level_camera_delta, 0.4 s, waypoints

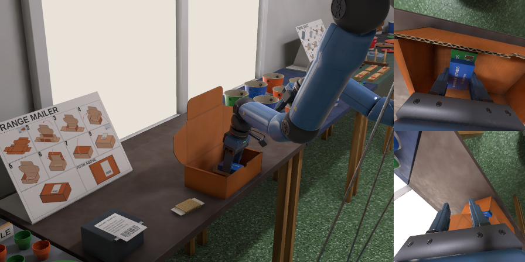R 300 578 1583, -45 84 32, 33 48 -81, 45. L 123 721 1478, -17 98 11, -56 0 -83, 47. Base. Camera 1513, 0 37 93, 100 -1 0

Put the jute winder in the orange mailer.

R500500500 L500500500500500500514 B500500500
